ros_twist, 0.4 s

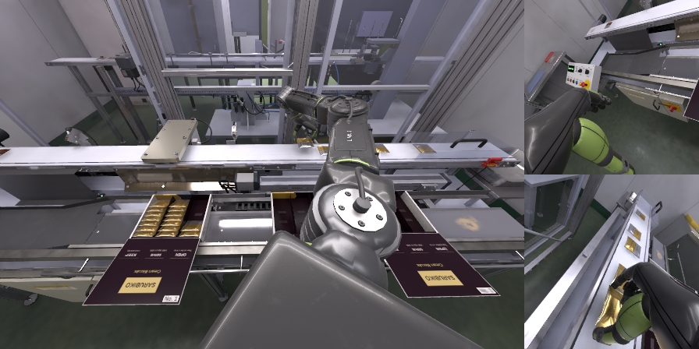R 289 -752 168, 0 -1 -100, -82 -57 1, 46, tips 15 3 125, 15 85 125, 6 44 69, -9 40 61, -21 40 55. L 449 253 360, 0 0 -100, -100 0 0, 96, tips 15 12 123, 21 -106 124, 4 -106 125, -13 -107 122, -28 -104 102. Base. Head -56 45. Camera 66 -69 625, 40 -58 -71, -83 -56 0

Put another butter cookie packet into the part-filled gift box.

right_twist: {linear: {x: -0.002, y: 0.005, z: 0.002}, angular: {x: -0.01, y: 0.00, z: 0.01}}
right_gripper: {position: 0.031}
right_thumb: {thumb_x: 0.000, thumb_y: 0.000, thumb_z: 0.000}
right_index: {index_x: 0.000, index_y: 0.000, index_z: 0.000}
right_middle: {middle_x: 0.000, middle_y: 0.000, middle_z: 0.000}
right_ring: {ring_x: 0.000, ring_y: 0.000, ring_z: 0.000}
right_little: {little_x: 0.000, little_y: 0.000, little_z: 0.000}
left_twist: {linear: {x: 0.001, y: 0.000, z: -0.001}, angular: {x: 0.00, y: 0.00, z: 0.00}}
left_gripper: {position: 0.096}
left_thumb: {thumb_x: 0.000, thumb_y: 0.000, thumb_z: 0.000}
left_index: {index_x: 0.000, index_y: 0.000, index_z: 0.000}
left_middle: {middle_x: 0.000, middle_y: 0.000, middle_z: 0.000}
left_ring: {ring_x: 0.000, ring_y: 0.000, ring_z: 0.000}
left_little: {little_x: 0.000, little_y: 0.000, little_z: 0.000}
cmd_vel: {linear: {x: 0.000, y: 0.000}, angular: {z: 0.000}}
head: {pan: 0.00, tilt: 0.00}
